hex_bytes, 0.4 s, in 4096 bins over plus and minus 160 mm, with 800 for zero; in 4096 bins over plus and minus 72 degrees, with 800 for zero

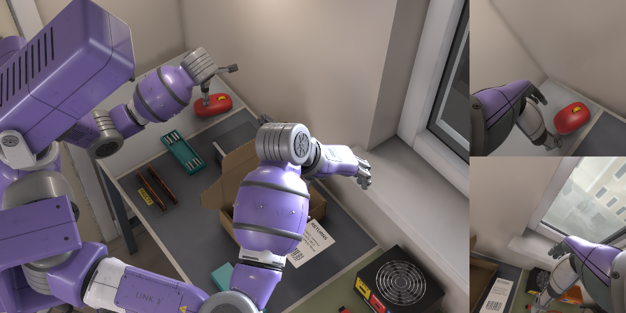R 138 1041 700, 0 100 0, 94 0 35, 96, tips 15 -12 123, 21 106 124, 4 106 125, -13 107 122. L -138 1312 1193, 2 100 0, 29 0 -96, 48, tips 15 -3 124, 15 -89 125, 6 -43 74, -10 -40 65. Base. Camera 2200, -3 80 59, 100 4 0

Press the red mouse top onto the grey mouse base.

80080080080080080000080080080080080080080080080080080080077A8467FC800800800824800800800800800800800800800800800800800800800
